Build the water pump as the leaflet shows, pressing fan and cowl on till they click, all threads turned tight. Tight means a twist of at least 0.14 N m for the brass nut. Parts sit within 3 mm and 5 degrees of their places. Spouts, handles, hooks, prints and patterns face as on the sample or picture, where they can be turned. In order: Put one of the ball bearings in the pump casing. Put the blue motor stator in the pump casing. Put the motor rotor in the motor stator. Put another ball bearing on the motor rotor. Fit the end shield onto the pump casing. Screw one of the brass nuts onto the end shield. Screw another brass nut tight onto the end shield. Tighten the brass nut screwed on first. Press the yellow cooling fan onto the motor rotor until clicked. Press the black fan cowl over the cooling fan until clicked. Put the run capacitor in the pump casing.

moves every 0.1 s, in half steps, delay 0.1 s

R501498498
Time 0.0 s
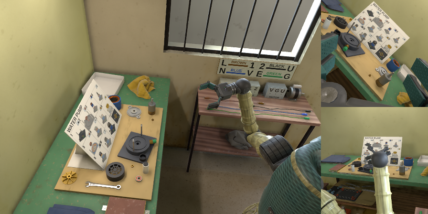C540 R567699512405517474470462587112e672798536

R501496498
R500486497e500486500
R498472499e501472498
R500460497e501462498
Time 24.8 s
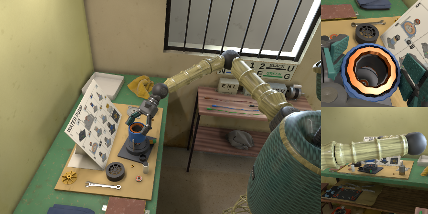C540 R477725470449557435421500562089e609673568

R502532501
R503510500
hold
hold
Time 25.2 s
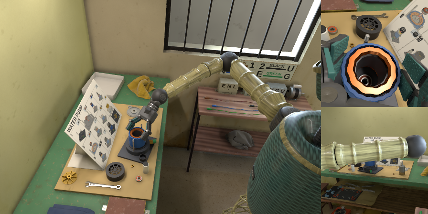C540 R477730470449557435422500562089e608675568

hold
R503498503502498501500
R505502504
R505504504
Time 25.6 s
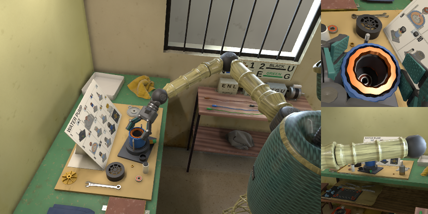C540 R477732471449557435421500561089e608676568

R503502500
R501498498
R503494500501500498500
hold
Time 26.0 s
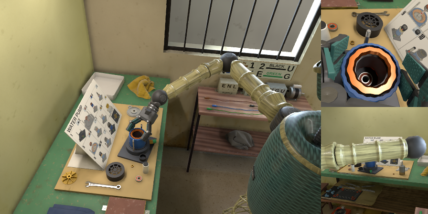C540 R477733471450557435421500561089e608676568

hold
R503502500
R501510498
R501516498501500498500
R500522497
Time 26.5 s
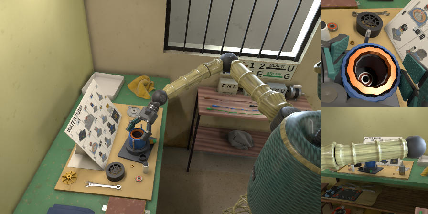C540 R477733471450557435421500561089e607676568

R500524497
hold
hold
R500530497503500497500
R498536496
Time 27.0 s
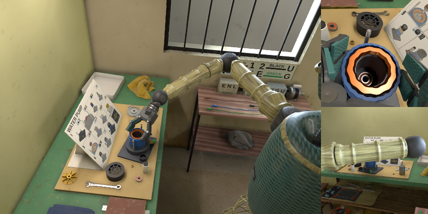C540 R477733471449557436421499562089e607676567

hold
hold
hold
R498518499
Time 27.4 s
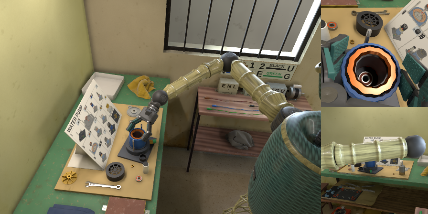C540 R478734471449558436421499562089e607676567

R502498501500498500500
R503490500499498502500
R501494498499498502510
R501492498
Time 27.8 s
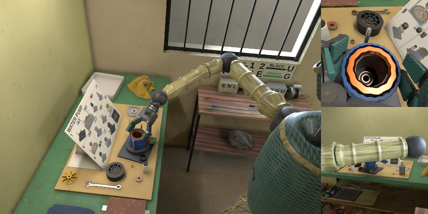C540 R477734471450558436421500562090e608676568

hold
R501504498500500500500
hold
hold
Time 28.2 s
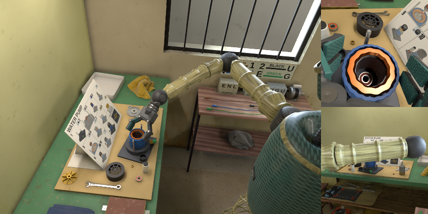C540 R477733471450557435421500561099e608676568

hold
hold
hold
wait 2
R500484497
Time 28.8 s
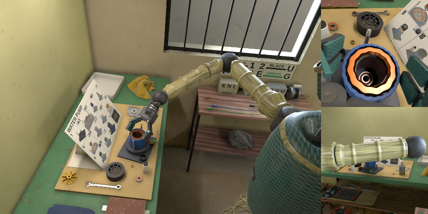C540 R478733471450557435421500561099e608676568

R498466499
R500450500
R502446501500502500500
R504456514501512498500
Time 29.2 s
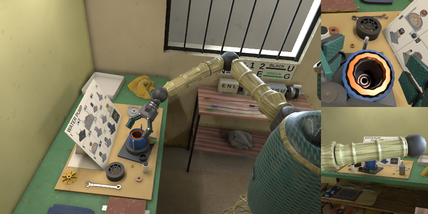C540 R478725471449557436421500562099e609672568

R508474533503524497460
R513486553505536497460
R517492567505542497460
R519496571504544495471
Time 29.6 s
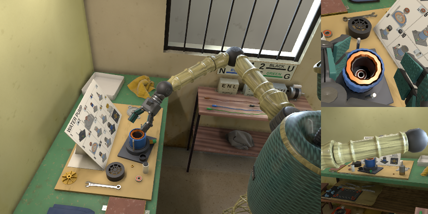C540 R480720480438560449436500577058e619663569

R517500572504546493500e551486511
R516500574504548493500e543504511
R517498580504552493500e535514508
R517496580504554493500
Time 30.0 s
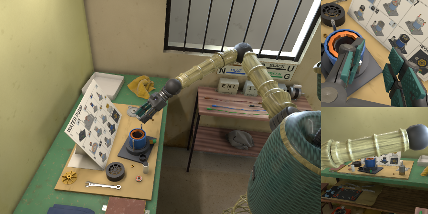C540 R484720496428564474466500594043e629662572

R515498581502556491500
R517498580502556491500
R517496582502554491500
R517496582499554492500
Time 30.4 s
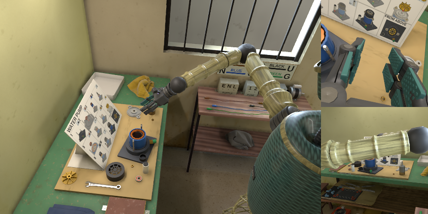C540 R488719514427568505507500600043e633663572

R515498581499556492500
R515498581499556492500
R516498584498554490500
R515500581498552490500
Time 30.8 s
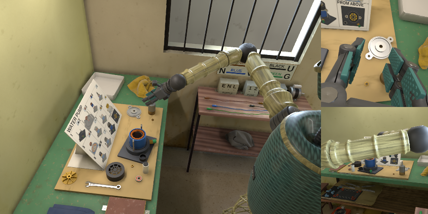C540 R492718533438572531546501589043e632661572

R515504573498548493500
R512512554498538493500e484500497
R507518532498526496500e486506498
R502516513500514497500
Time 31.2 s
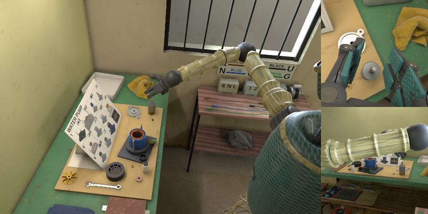C540 R495720547454576546571500570043e629661571

R502508501
hold
hold
hold
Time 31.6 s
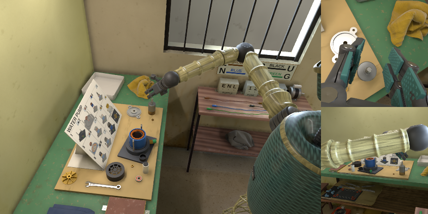C540 R496722548456576548574500568043e628661571

R498512499500500500482
R498526499
R500536500
R501538498
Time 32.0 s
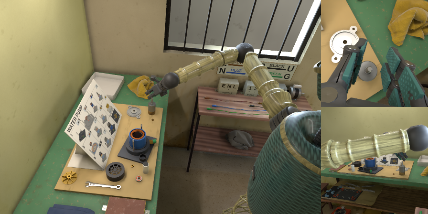C540 R495726548456576548574500568025e627662571

R501532498
R501524498
R500512497
R500504497
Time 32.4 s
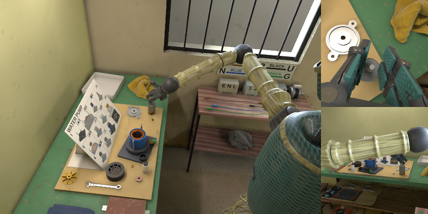C540 R496732548456576548574500568025e626664571

hold
R500500500500500500481
hold
hold
hold
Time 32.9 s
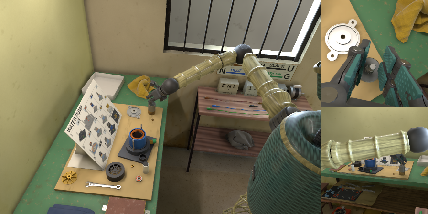C540 R495733548456576548574500568025e626664571

hold
hold
hold
R501498498
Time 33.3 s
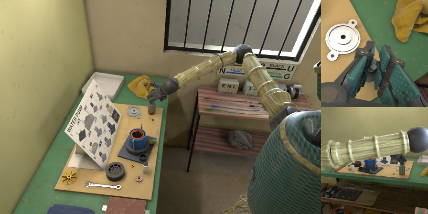C540 R495733548456576548574500568011e626664571

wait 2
R501480498
R500460497
R498444487500496500500
R496440471502492501500
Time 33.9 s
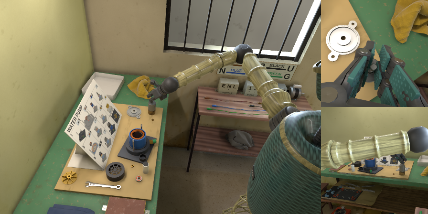C540 R495728548456576548573500568011e627662571

R486446446502488501500
R474452426503482503500
R464454412503478503500e459480486
R464452407503478503500
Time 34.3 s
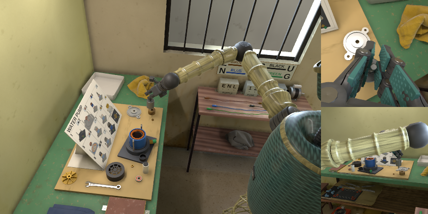C540 R491718536450575543565500576011e621657569

R462450405502478504500
R461450404502476504500
R464452404502476501500
R466454403502476501500
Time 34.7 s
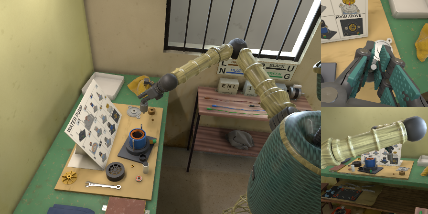C540 R482708515442574535551500586011e610650564

R470458402500476500500
R476462398500476500500e451480474
R485468393498474499500e454482474
R495480394500474497500
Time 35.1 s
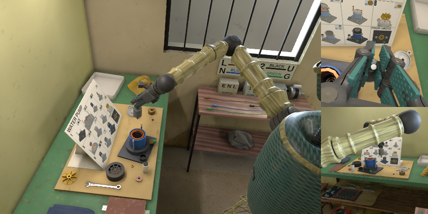C540 R475700494437574524535500594011e599645559

R508498404500476497500
R517516420498478496500
R517534449498484496500
R511546478
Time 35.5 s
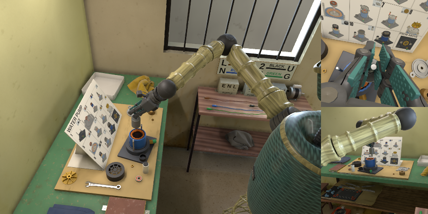C540 R476702474436576512518500598011e593643555

R506546492
R504534498500498500500
R504516498
hold
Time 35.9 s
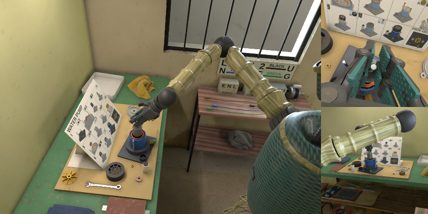C540 R476712473436576511516500599011e591646555

hold
hold
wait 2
R503494500
R503492500
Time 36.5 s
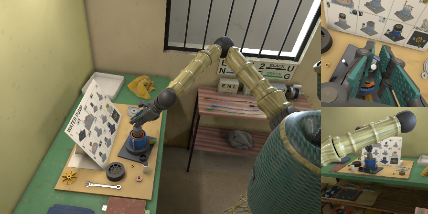C540 R477712473436576510516500599011e591646555

hold
hold
hold
R503502497
R502512494
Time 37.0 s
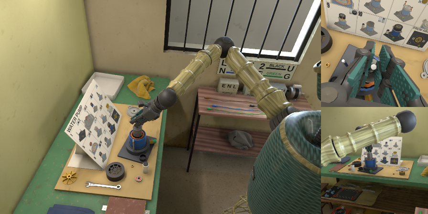C540 R477712473436576510516500599011e591646555

R502520494
R503524497
R503524500
R504520498e494518500
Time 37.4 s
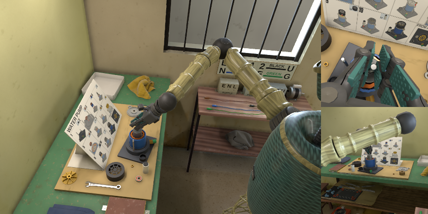C540 R477718472436576510516500599011e590649555

R503510497
hold
hold
hold
R501502498498500499500
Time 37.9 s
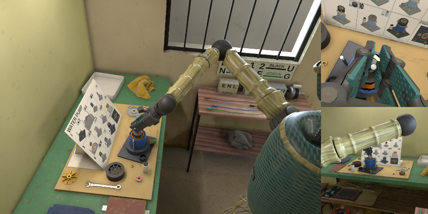C540 R477720472436576511516500599011e589651556

R501508498
R504514498
R504514498
R503510497
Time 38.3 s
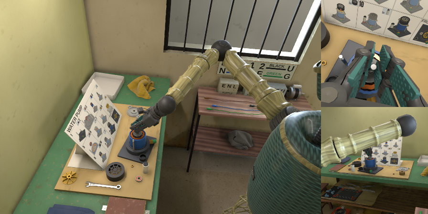C540 R477722472436576511516500599011e589652556

hold
hold
R501518498
R500522500
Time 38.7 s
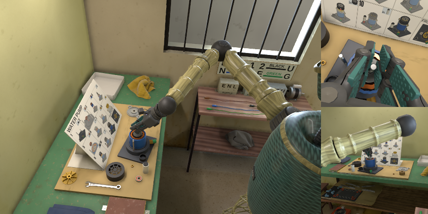C540 R477722472436576511516500599011e589652556

R498528499
R498532499498500496500
R497538500
R497544500
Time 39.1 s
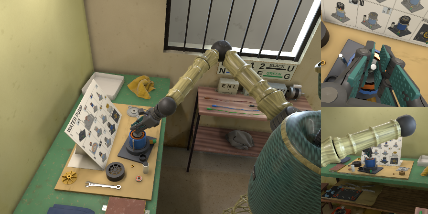C540 R477723472436576511516499599011e588652555

R497548500
R496548499
hold
R497534500
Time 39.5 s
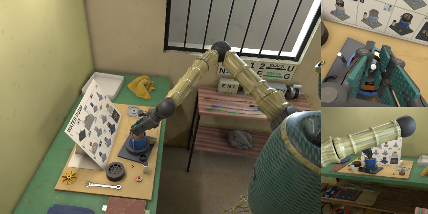C540 R476726472436576511516499599011e588653555

hold
hold
R500518500
R501506498498500499500
R503500500
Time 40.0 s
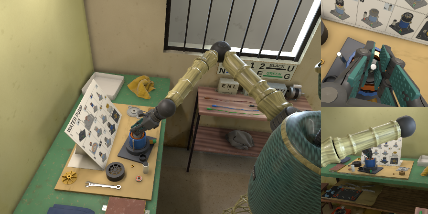C540 R477726472436576511516499599011e588653555

R501500498500500500513
hold
R501500498
hold
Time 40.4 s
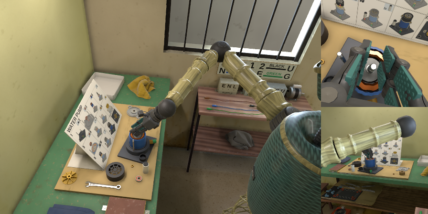C540 R477726472436576511516499599024e588653555

hold
hold
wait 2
R500502500
hold
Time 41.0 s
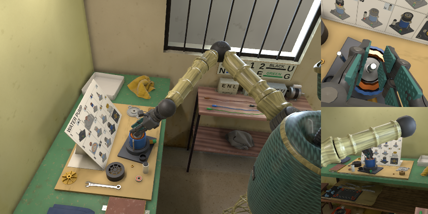C540 R477726472436576511516500599024e588653555

hold
hold
R500482497
R500464497
R502450491500494500500
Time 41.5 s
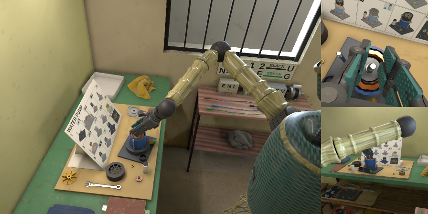C540 R477724472436576511516500599024e589651555

R504448483500488500500
R507460464500478500500
R508474447498468499519e503494500
R510492438500464497500e496504499
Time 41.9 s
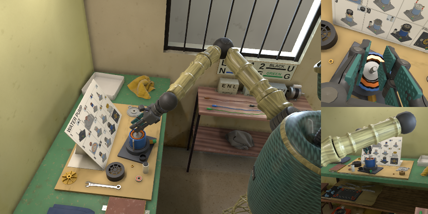C540 R478714466435576502503500600025e591647555

R510506435501464498500
R508520431500464500500
R507526433498464499500
R507534436498464499500
